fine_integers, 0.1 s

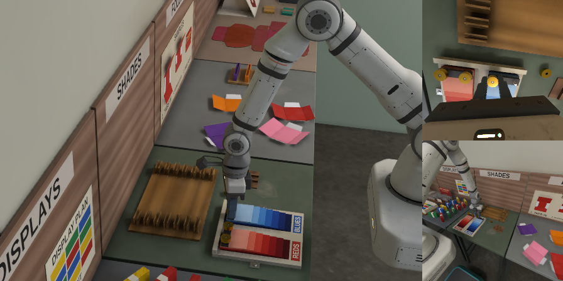R 523 10 49, 0 0 -100, 23 -97 0, 23. Base. Camera 413 1366 1067, 11 -85 -51, -99 -16 5
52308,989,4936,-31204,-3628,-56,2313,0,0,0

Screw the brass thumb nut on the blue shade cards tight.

52229,1042,5010,-31220,-3491,-53,3313,7,0,0
